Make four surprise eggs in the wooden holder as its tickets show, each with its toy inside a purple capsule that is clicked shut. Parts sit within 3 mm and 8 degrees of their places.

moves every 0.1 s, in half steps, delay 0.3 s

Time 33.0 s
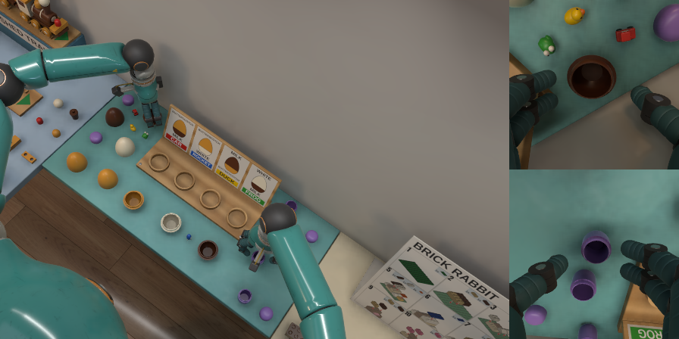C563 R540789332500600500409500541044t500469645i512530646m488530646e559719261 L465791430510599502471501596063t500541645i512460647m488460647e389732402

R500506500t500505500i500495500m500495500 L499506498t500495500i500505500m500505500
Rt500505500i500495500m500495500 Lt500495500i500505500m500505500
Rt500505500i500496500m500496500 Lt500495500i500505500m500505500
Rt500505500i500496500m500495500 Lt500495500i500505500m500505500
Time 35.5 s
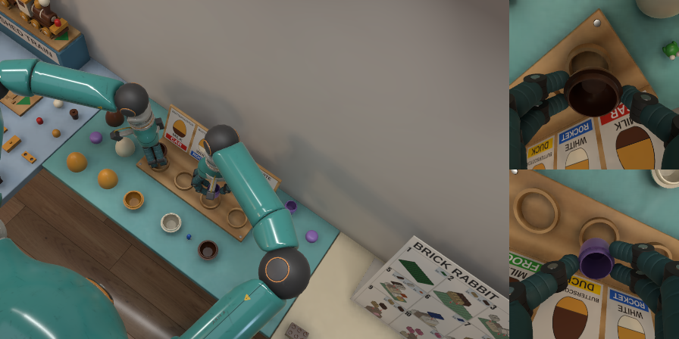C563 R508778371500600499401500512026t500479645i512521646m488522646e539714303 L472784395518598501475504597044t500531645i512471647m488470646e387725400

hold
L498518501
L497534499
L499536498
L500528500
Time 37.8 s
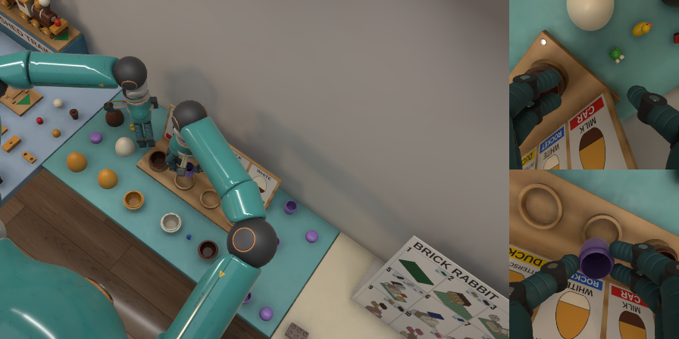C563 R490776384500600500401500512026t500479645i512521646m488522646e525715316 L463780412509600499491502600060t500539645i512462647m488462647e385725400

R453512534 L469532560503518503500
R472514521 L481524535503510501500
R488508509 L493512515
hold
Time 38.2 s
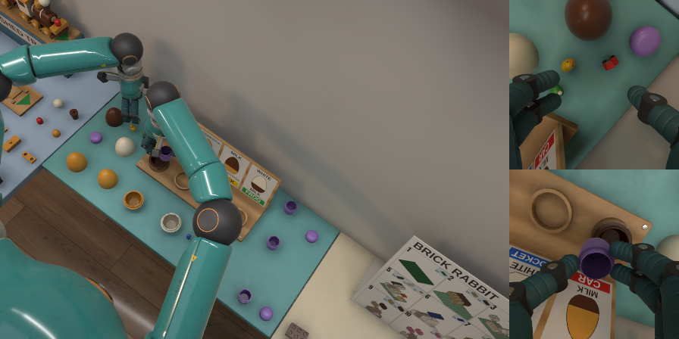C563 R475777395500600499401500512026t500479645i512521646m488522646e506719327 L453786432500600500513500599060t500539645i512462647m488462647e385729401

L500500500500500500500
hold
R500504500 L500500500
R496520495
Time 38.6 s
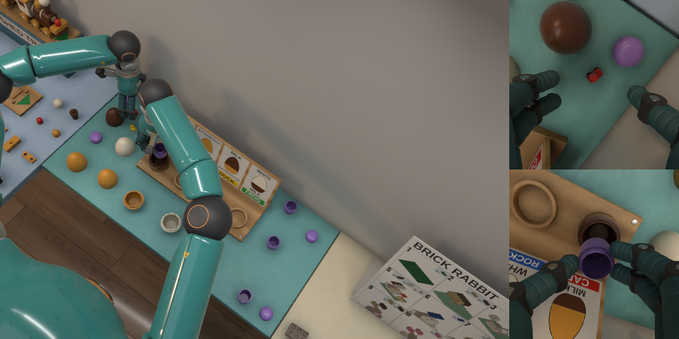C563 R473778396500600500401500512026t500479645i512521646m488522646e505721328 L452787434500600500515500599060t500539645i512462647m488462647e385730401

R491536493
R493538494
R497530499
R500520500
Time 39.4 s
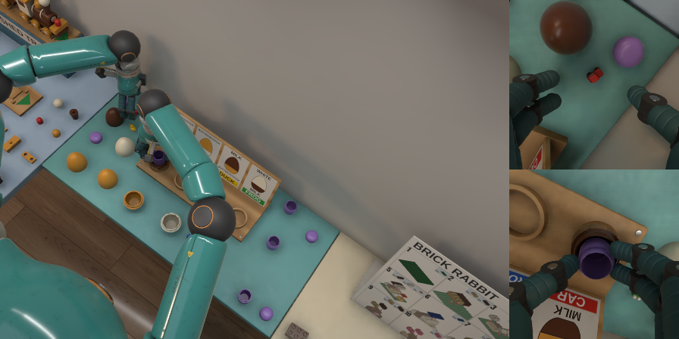C563 R472787395500600500401500512026t500479645i512521646m488522646e507724329 L452787434500600500515500599060t500539645i512462647m488462647e385730401

hold
R500498500t500504499i500497500m500496499 Lt500492500i500508500m500508500
Rt500501500i500499500m500499500 Lt500488500i500512500m500512500
R500498500t500498500i500501500m500502500 Lt500488500i500512500m500512500
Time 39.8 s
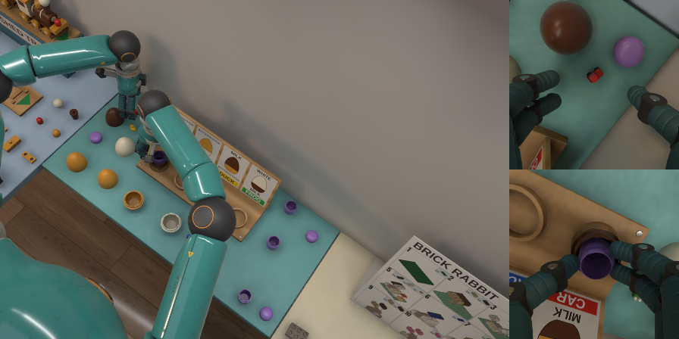C563 R472787395500600500401500512026t500479645i512521646m488522646e507724329 L452787434500600500515500599060t500539645i512462647m488462647e385730401

R500496500t500497500i500503500m500503500 Lt500498500i500502500m500502500
R500484500t500496500i500504500m500504500 Lt500494499i500505499m500504499
R502474495t500492500i500508500m500508500e499478492 Lt500499500i500501500m500501500
R508466469t500485500i500516500m500515500 Lt500495499i500504499m500504499
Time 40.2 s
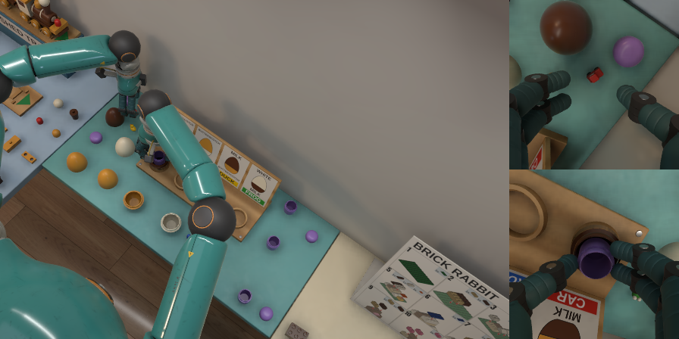C563 R472787395500600500401500512029t500477646i512522646m488523647e507724329 L452787434500600500515500599039t500528646i512472647m488473647e385730401

R516466441t500482500i500518500m500517500 Lt500499500i500503500m500502500
R525478416 Lt500498500i500502500
R527496405 Lt500495499i500504499m500503499
R527508400m500503500e572470441 Lt500499500i500501500m500501500
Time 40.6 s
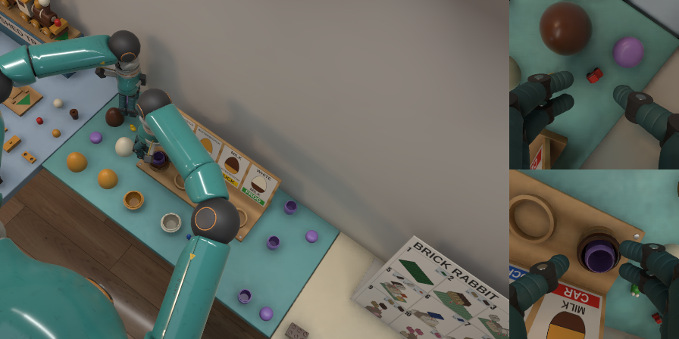C563 R473781391500600500401500512051t500466646i512533647m488533647e508720327 L452787434500600500515500599034t500525645i512474646m488475646e385730401

R527514399498498501500e567474439 Lt500501501
R526520403e560484444 Li500499501
R523524413e552492449
R519524435
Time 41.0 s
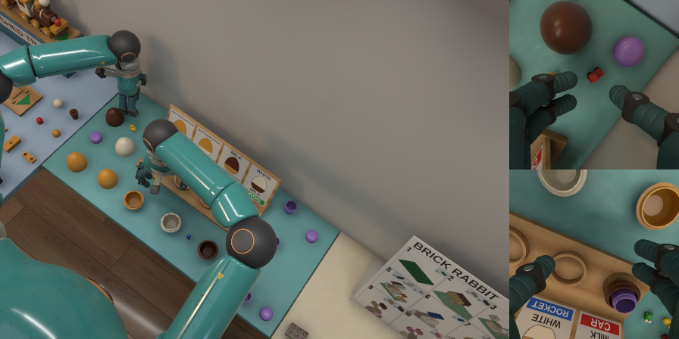C563 R480781368500600501401500512071t500455646i512543647m488543647e528711311 L452787434500600500515500599030t500523645i512477646m488476646e385730401

R511518462
R504510482
hold
hold
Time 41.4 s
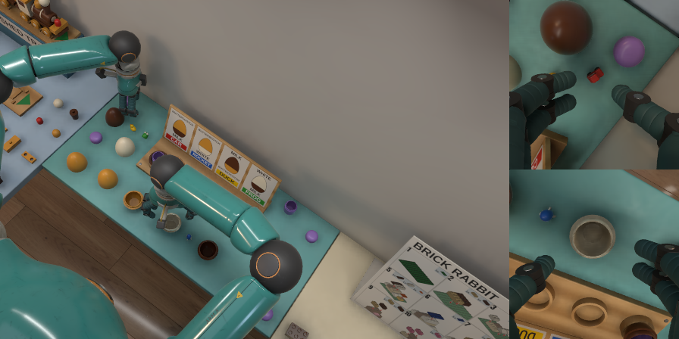C563 R484786354500600501401500512071t500455646i512543647m488543647e536710303 L452787434500600500515500599032t500525646i512476647m488476646e385730401

hold
R500522500t500505500i500495500m500495500 L506526500t500494500i500505500m500504501
R500542500 L511548500
R500544500t500505500i500495500m500495500 L509550501t500494500i500505500m500504501
R500532500t500505500i500495500m500495500 L504534500t500494500i500505500m500506500
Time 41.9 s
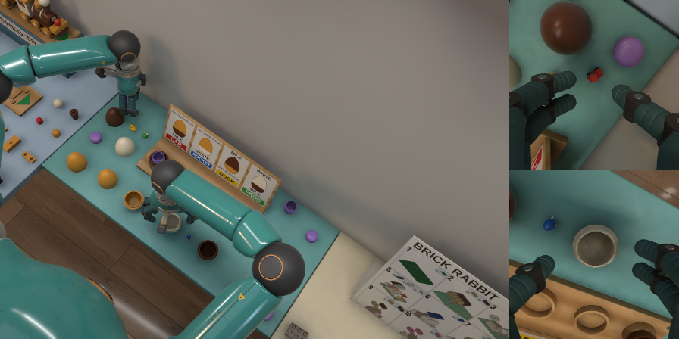C563 R484786353500600500401500511071t500455646i512543647m488543647e537711303 L452788434500600500515500599031t500525646i512476647m488476646e385731402

R500516500t500505500i500495500m500495500 L500520500t500494500i500505500m500506500
R500506500t500505500i500495500m500495500 L500508500t500494500i500505500m500506500
Rt500505500i500495500m500495500 Lt500494500i500506500m500506500
Rt500505500i500495500m500495500 Lt500494500i500506500m500506500
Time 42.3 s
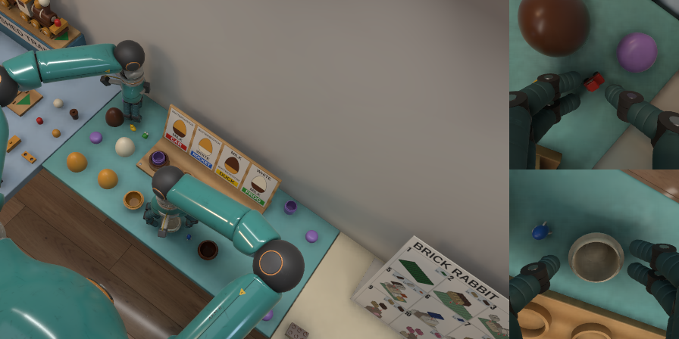C563 R484795353500600500401500511059t500462646i512537647m488537647e537714305 L454797434500600500515500599018t500517646i512482647m488482647e387734402

Rt500505500i500495500m500495500 Lt500499500i500501500m500506500
Rt500502500i500495500m500494500 Lm500506499
Ri500499500m500499500 Lt500500499m500506499
Rt500506499i500497499m500497499 Lt500495498i500505498m500502499
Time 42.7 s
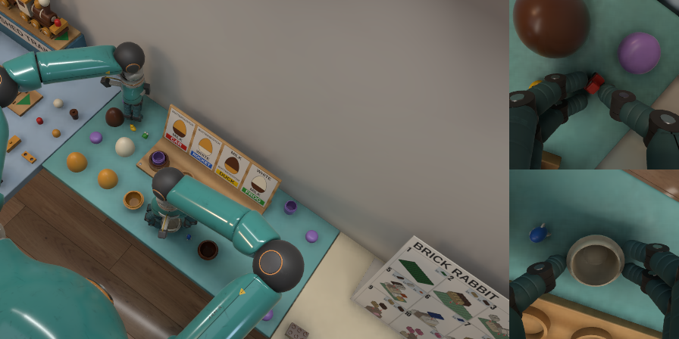C563 R484795353500600500401500511049t500467646i512533647m488532647e537715305 L454797434500600500515500599008t500512646i512486647m488488647e387734402

Rt500507498m500496499 Lt500492497i500507498m500503498
Rt500508498i500496499m500495499
Li500507498m500501499
R500492500t500506499e497490497 L500492500
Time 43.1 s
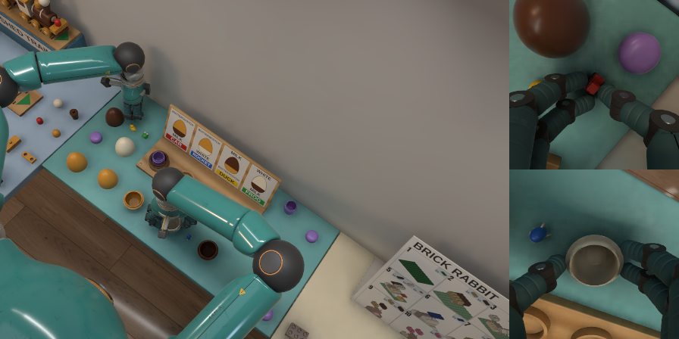C563 R484795353500600500401500511047t500468646i512531647m488531647e537714305 L454797434500600500515500599004t500511646i512486647m488494646e387734402

R501482502e496486495 L501478497t500495498
R507468506500498500500e502486489 L509458484500496500500
R515458512500494500500e502488489 L518446468500492500500
R527458520500484500500e507494489 L530444448500486500500
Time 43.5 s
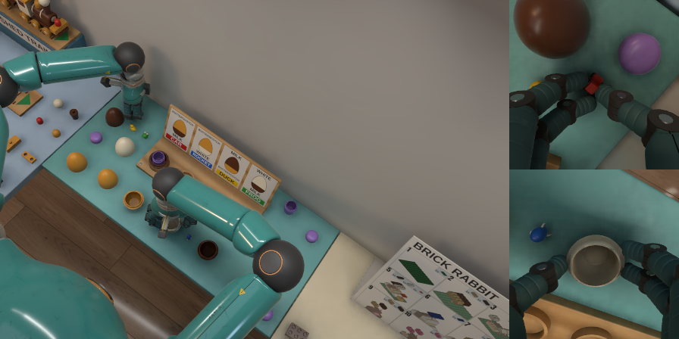C563 R484794353500600500401500511046t500469645i512531646m488531647e537713305 L454796434500600500515500599002t500509645i512486647m488495645e387733402

R537466531500476500500e510504492 L536450436500480500500
R545478537500472500500e509510497 L540460430500476500500
R546484538500468500500e508512499 L541466427500476500500
R549488540500466500500e506514504 L541470425500476500500
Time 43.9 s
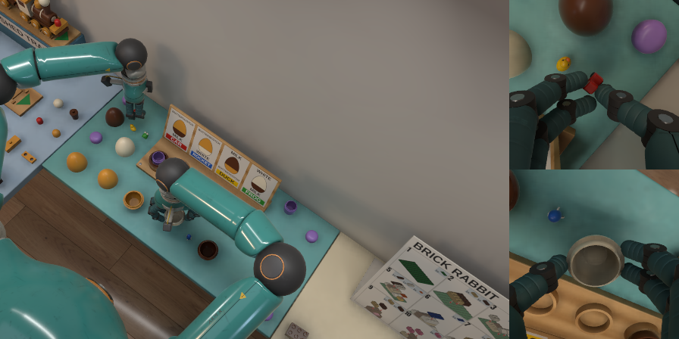C563 R488786356500600500400500503046t500468645i512531646m488531647e538712302 L458785426500600500507500600002t500509645i512486647m488495645e388728401

R549492540500466500500 L540474423500476500500
R546498538500470500500 L541482425497478499500
R543506535500474500500 L538490430497480499500
R531512527502480499500 L529500447500486500500
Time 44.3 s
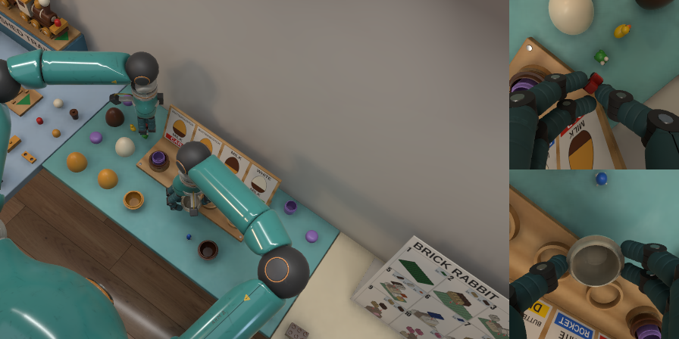C563 R497782363500600500402500483046t500468645i512531646m488531647e539714303 L466779412500600501491499600002t500509645i512486647m488495645e392724400

R518512515502488499500 L517506466500492500500
R507508506 L507506485
hold
Li500508497
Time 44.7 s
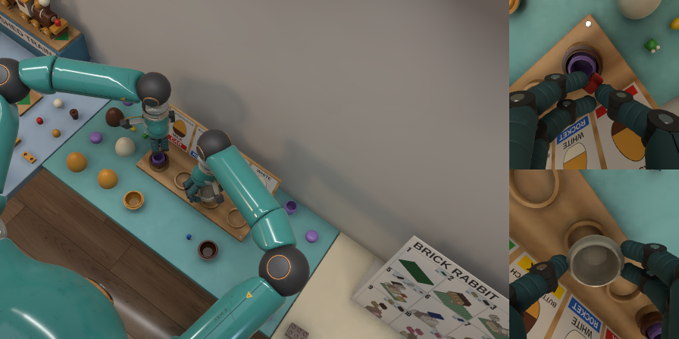C563 R506783371500600500407500463046t500468645i512531646m488531647e541719305 L473777396500600501476499597002t500509645i512486647m488495645e399721398

hold
L501502502e501494497
L499516503
L496528501
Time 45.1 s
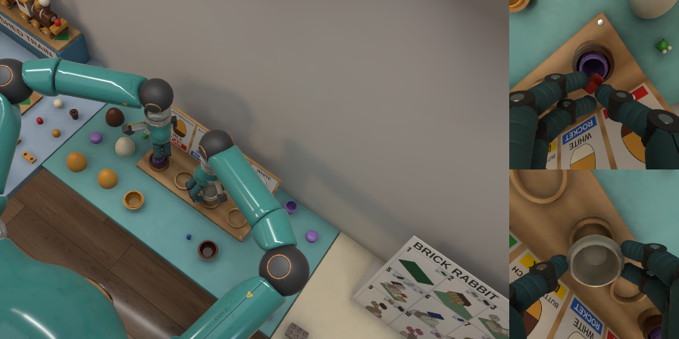C563 R507784371500600500407500462046t500468645i512531646m488531647e541719305 L474777395500600500476500597002t500509645i512486647m488495645e399721398

L496528501
L498524501
L500516500
L500510500
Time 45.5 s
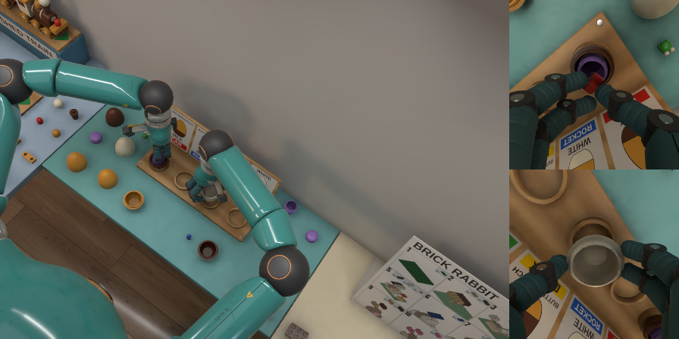C563 R507784371500600500407500462046t500468645i512531646m488531647e541720305 L474781396500600500476500597002t500509645i512486647m488495645e399722399

hold
hold
hold
L499502498t500498499i500504499
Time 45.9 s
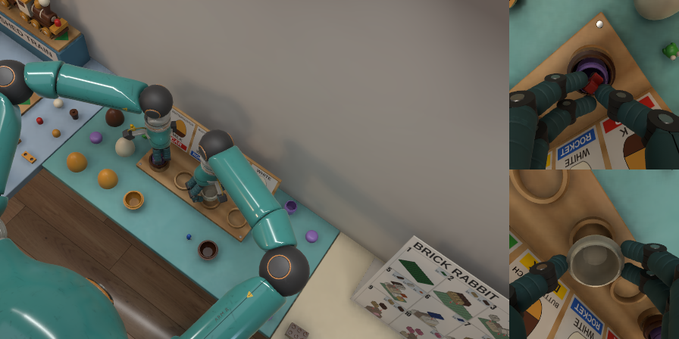C563 R507784371500600500407500462046t500468645i512531646m488531647e541720305 L474784396500600500476500597002t500509645i512486647m488495645e399723399

Lt500499500i500501500
Lt500501500i500498500m500498500
Lt500503500i500497500m500497500
Lt500504500i500496500m500495501
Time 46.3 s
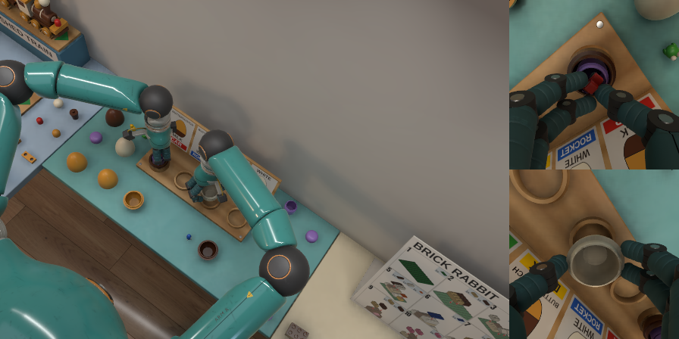C563 R507784371500600500407500462046t500468645i512531646m488531647e541720305 L474784395500600500476500597002t500510645i512486647m488495645e399723399

Lt500508500i500493500m500491501
Li500493500m500491501
Li500494499m500492501
Li500498500
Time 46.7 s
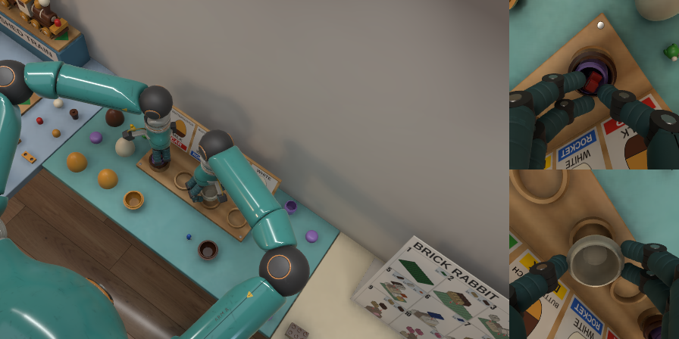C563 R507784371500600500407500462046t500468645i512531646m488531647e541720305 L473784395500600500476500597007t500513646i512484647m488493645e399723399

Li500501500
Li500505500
Rt500507498i500494499m500493498 L500498500t500505500i500499500m500494500
R497498503500498500500t500509498i500493499m500492498 L498486501t500513500i500490500m500486500
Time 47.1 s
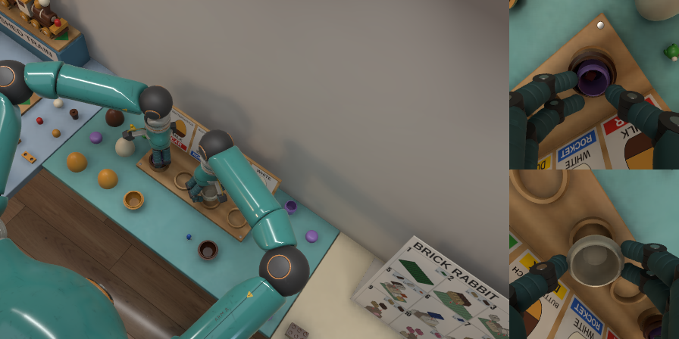C563 R507784371500600500407500462046t500468645i512531646m488531647e541720305 L473784395500600500476500597022t500519646i512477647m488483646e399723399

R490498508500496500500 L496474506500498500500t500515500i500486500m500484500
R480496514500492500500 L483470530
R471494519500486500500e476494522 L468472557501496497500
R464492524500482500500 L454484579501492497500
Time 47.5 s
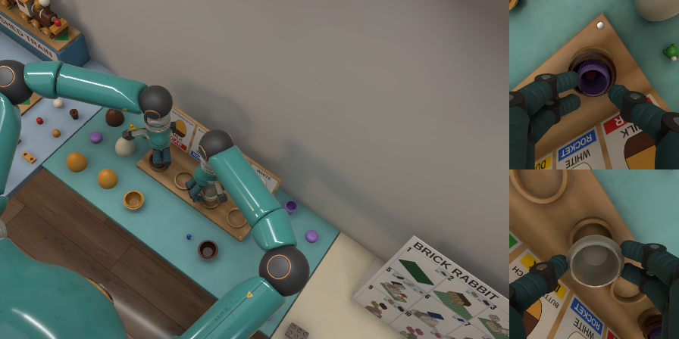C563 R506784372500600500408500461045t500469645i512530646m488530646e540720306 L473782396500600500475500597035t500527646i512474647m488475646e398722399

R463490526500480500500 L447500588501490497500t500501500
R463490526500480500500 L446512590500488496500
R465494526500480500500 L447516592502486495500
R464502524500482500500 L448518590503488497500
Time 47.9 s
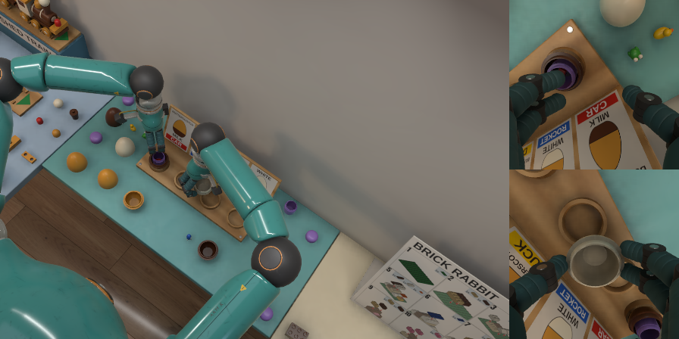C563 R500783376500600500412500452045t500469645i512530646m488530646e534719311 L466778408501600500471500596052t500535646i512466647m488466646e390723400

R467510521500484500500 L448522590503488497500e475514503
R478512515502488499500 L450526584501490497500e482514502
R490512508 L454526577502490499500e491514503
R497506503500498500500 L468522557
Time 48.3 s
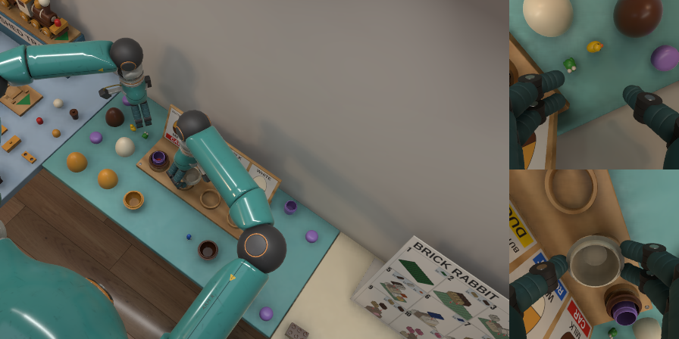C563 R492782382500600500420500440045t500469645i512530646m488530646e528721317 L455781428505600502463500593052t500535646i512466647m488466646e382727400

L481518535503496501500
L491510516
hold
L500500500500500500500
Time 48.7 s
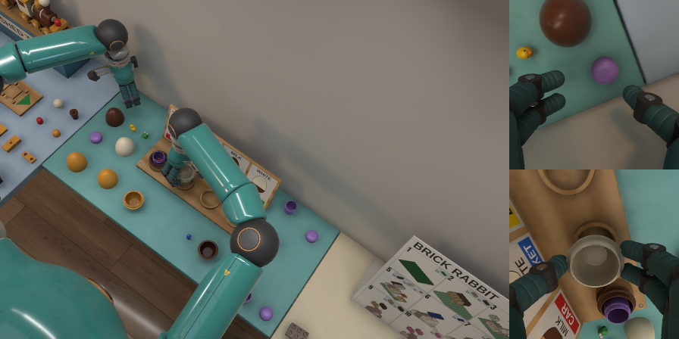C563 R490784383500600500423500437045t500469645i512530646m488530646e527722318 L447786442505600502457500590052t500535646i512466647m488466646e381729401

hold
hold
R500518500e499502503 L502528499t500495500i500505500m500504500
R499534498e503512503 L502554499m500505500
R499538498e502514506 L502552499t500495500i500505500
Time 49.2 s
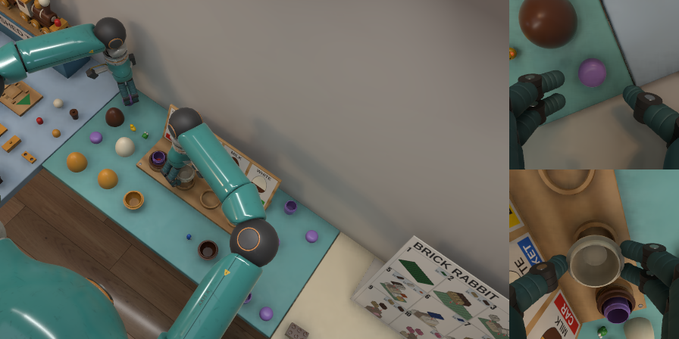C563 R490784383500600500423500436045t500469645i512530646m488530646e527722318 L446787444505600503456500590052t500535646i512466647m488466646e381730401

R500530500 L500532500t500494500i500505500m500505500
R500516500 L500512500t500494500i500506500m500505500
R500510500 Lt500494500i500506500m500505500
R500506500 Lt500494500i500505500m500505500
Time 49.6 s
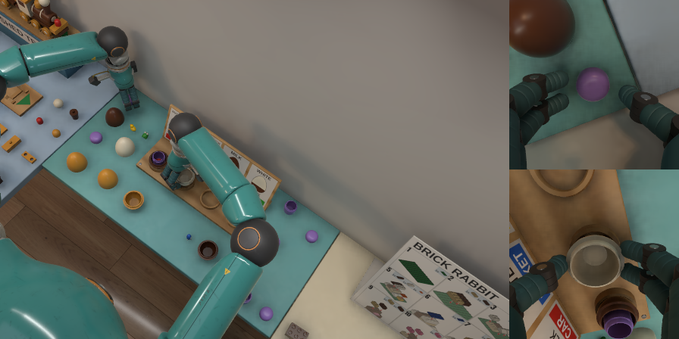C563 R490790383500600500423500436045t500469645i512530646m488530646e527724319 L446796444505600503456500590044t500531646i512470647m488470647e381733402

Lt500494500i500506500m500505500
Lt500494500i500505500m500505500
Lt500499500i500501500m500505500
Lt500497499i500502499m500501500
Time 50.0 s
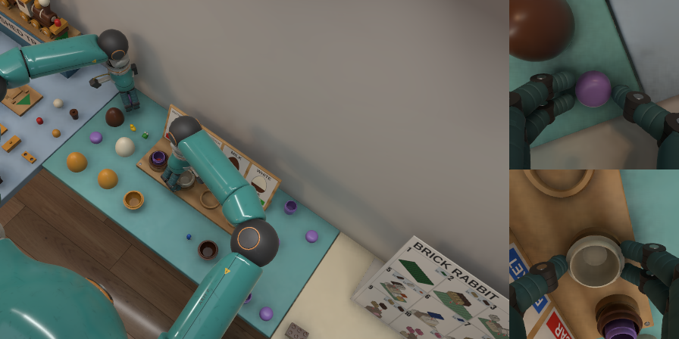C563 R490792383500600500423500437045t500469645i512530646m488530646e528725319 L446797444505600503456500590030t500523646i512476647m488476646e381733402

Lt500494498i500505499m500503499
Rt500507499i500495499m500495499 Lt500490496i500507498m500505498
R500502500t500502500i500498500m500498500 L500492500t500490496i500508498m500506498
Rt500499500i500501500m500501500 L501480497t500490497i500508498m500506498
